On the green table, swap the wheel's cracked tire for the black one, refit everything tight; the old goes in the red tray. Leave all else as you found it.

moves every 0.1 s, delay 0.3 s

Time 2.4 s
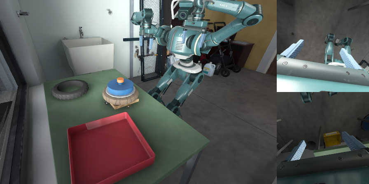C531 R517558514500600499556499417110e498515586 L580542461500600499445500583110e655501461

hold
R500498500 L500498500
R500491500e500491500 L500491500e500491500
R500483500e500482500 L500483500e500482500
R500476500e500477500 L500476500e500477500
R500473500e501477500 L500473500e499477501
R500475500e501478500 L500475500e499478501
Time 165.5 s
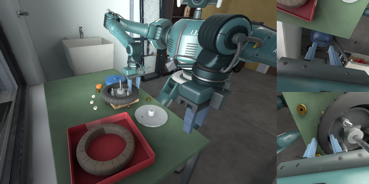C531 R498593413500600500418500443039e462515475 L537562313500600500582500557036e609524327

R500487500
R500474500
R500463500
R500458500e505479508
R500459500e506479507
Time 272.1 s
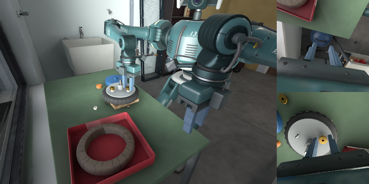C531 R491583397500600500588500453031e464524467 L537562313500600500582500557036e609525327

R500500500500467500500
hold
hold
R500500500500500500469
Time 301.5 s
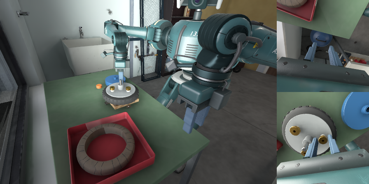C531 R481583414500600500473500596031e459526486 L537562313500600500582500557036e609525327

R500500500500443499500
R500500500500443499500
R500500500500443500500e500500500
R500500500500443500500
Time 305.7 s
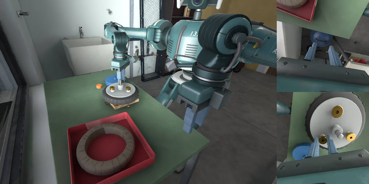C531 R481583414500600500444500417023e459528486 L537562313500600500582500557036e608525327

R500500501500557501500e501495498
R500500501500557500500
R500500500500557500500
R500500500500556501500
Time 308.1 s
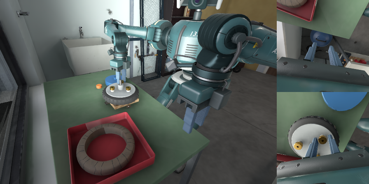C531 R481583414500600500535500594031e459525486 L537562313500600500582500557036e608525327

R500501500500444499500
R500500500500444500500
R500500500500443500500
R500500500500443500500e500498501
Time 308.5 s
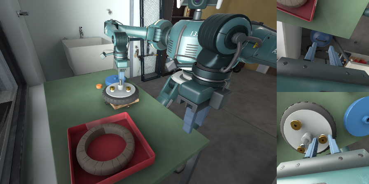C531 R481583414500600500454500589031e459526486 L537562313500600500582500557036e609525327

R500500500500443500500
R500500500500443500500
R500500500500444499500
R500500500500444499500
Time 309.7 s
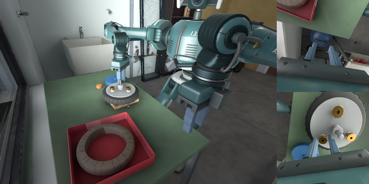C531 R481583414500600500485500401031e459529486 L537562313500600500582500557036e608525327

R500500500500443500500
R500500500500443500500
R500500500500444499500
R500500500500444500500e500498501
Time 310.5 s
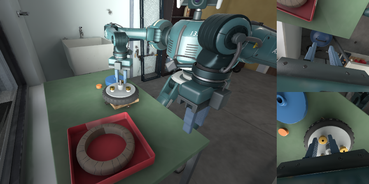C531 R481583414500600500600500494031e459529486 L537563313500600500582500557036e609525327

R500500500500500500469
hold
hold
hold
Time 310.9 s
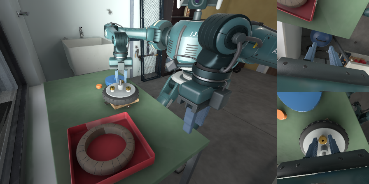C531 R481583414500600500599500515031e459530485 L537562313500600500582500557036e608525327

hold
hold
R500500500500524500500
R500500500500547500500
R500500500500555500500
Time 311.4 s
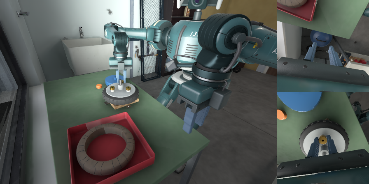C531 R481583414500600500599500515023e459530485 L537562313500600500582500557036e608525327

R500500500500556501500
R500500500500557501500e500495501
R500500500500557501500
R500500500500556501500
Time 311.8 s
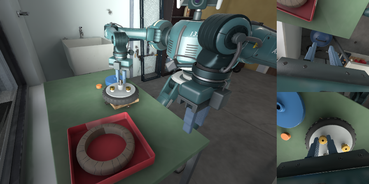C531 R481583414500600500582500443023e459530485 L537562313500600500582500557036e608525327

R500500500500557501500
R500500500500557501500
R500500500500557501500
R500500500500556500500e500497500
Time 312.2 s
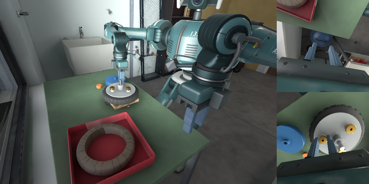C531 R481583414500600500513500401023e459529486 L537562313500600500582500557036e608525327

R500500500500557500500
R500500500500557500500
R500500501500557500500
R500500501500556500500e501496499
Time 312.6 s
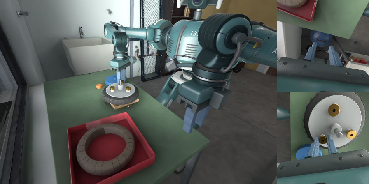C531 R481583414500600500436500424023e459528486 L537562313500600500582500557036e609524327

R500500501501556500500
R500500501501556500500
R500500501500557501500
R500500501500557501500
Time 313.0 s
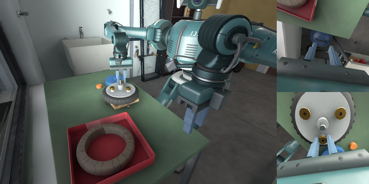C531 R481583414500600500400500496023e459527486 L537563313500600500582500557036e609525327

R500500501500557500500e501495498
R500500500501557500500
R500500500501557500500
R500500501500556501500
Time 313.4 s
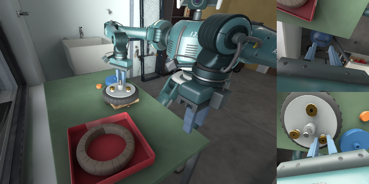C531 R481583414500600499431501572023e459526486 L537562313500600500582500557036e608525327

R500500501500556501500
R500500500500557500500
R500500500500557500500e501494498
R500500500500557500500
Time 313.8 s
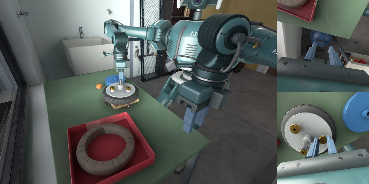C531 R481583414500600499507501600023e459526486 L537563313500600500582500557036e608525327

R500500500500553500510
R500500500500533500507
hold
R500500500500502500500
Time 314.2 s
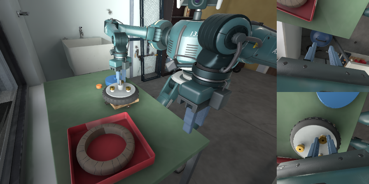C531 R481583414500600500577500563023e460524486 L537562313500600500582500557036e608525327

hold
hold
R500500500500496500500
R500500500500476500500
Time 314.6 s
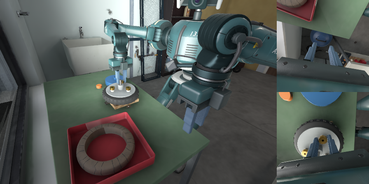C531 R481583414500600500584500554030e460524486 L537562313500600500582500557036e609525327

R500500500500456500500
R500500500500446500500
R500500500500443500500e500500500
R500500500501443500500
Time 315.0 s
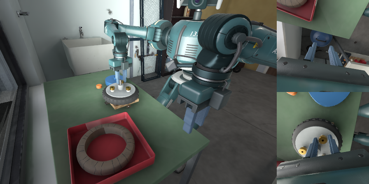C531 R481583414500600500562500579030e460525486 L537562313500600500582500557036e609525327

R500500500500443500500
R500500500500443499500
R500500501500443499500
R500500500500443500500
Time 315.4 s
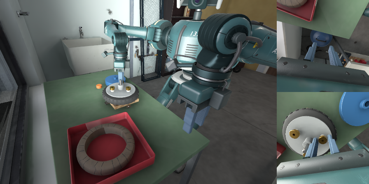C531 R481583414500600500483500599030e459525486 L537562313500600500582500557036e609525327

R500500500500443500500e500499500
R501500500500444500500
R500500499500443500500
R500500500500443500500
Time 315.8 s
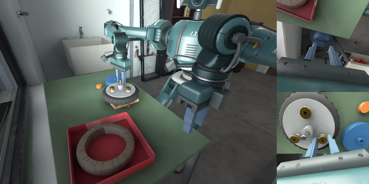C531 R481583414500600500416500554030e459527486 L537562313500600500582500557036e609525327

R500500500500443499500
R500500500500444499500
R500500500500444500500e500501500
R500500500500444500500
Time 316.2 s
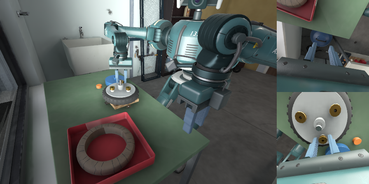C531 R481583414500600500404500473030e459528486 L537562313500600500582500557036e609525327

R500500500500444500500
R500500500500443500500
R500500500500443499500e500498501
R500500500501443499500
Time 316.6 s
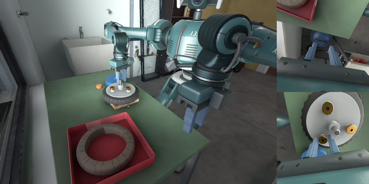C531 R481583414500600500454500411030e459529486 L537562313500600500582500557036e609525327

R500500500500444500500
R500500500500443500500
R500500500500443500500
R500500500500443500500
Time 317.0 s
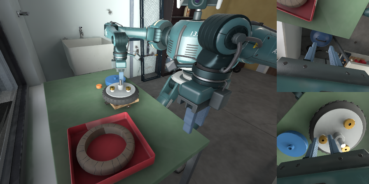C531 R481583414500600500536500407030e459529486 L537562313500600500582500557036e609525327

R500500500500444500500
R500500500500443500500e500500500
R500500500501447500500
R500500500501466500500
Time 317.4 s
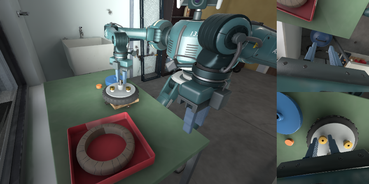C531 R481583414500600500593500464030e459530486 L537562313500600500582500557036e609525327

R500500500500487500500
R500500500
R500500500500500500470
hold
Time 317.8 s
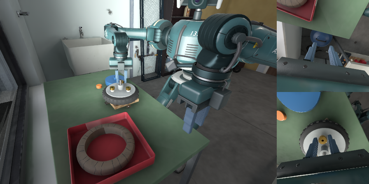C531 R481583414500600500599500514030e459530485 L537562313500600500582500557036e609525327

hold
hold
hold
hold
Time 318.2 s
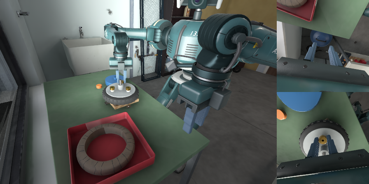C531 R481583414500600500599500515023e459530485 L537562313500600500582500557036e609525327

R500500500500523500500
R500500500500545500500
R500500500500553500500e500496501
R500500500500554500500
R500500500500555500500
R500500500500555501500
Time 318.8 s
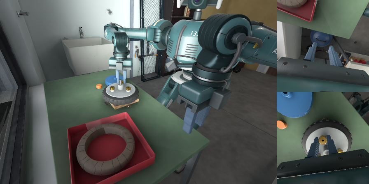C531 R481583414500600500596500473023e459530485 L537562313500600500582500557036e609525327

R500500500500554501500
R500500500500555501500
R500500500500555500500e500497501
R500500500500555500500
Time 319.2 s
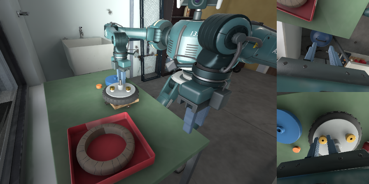C531 R481583414500600500548500412023e459529486 L537562313500600500582500557036e609525327

R500500500500555501500
R500500500500554501500
R500500501500554501500e500497501
R500500501500555500500
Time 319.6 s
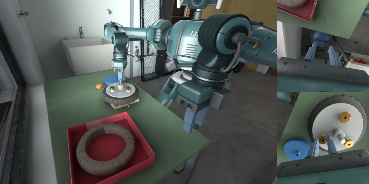C531 R481583414500600500469500405023e459529486 L537562313500600500582500557036e609525327

R500500501500554500500
R500500501500554501500e500497501
R500500501500555501500
R500500501500555501500
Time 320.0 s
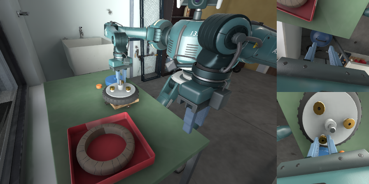C531 R481583414500600500410500456023e459528486 L537562313500600500582500557036e609525327

R500500501500555501500
R500500501500554500500e501494499
R500500501501554500500
R500500501501555500500
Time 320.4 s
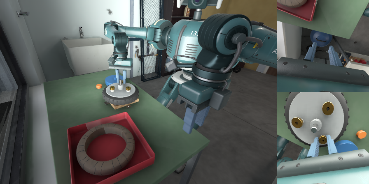C531 R481583414500600499406500534023e459527486 L537563313500600500582500557036e609525327

R500500501501555500500
R500500501501555501500
R500500501501555501500
R500500500501555501500
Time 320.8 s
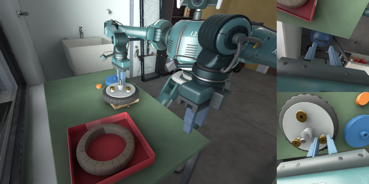C531 R481583414500600499459501591023e459526486 L537562313500600500582500557036e609525327

R500500500500557500500e501494498
R500500500500554500500
R500500500500534500500
R500500501500512500500
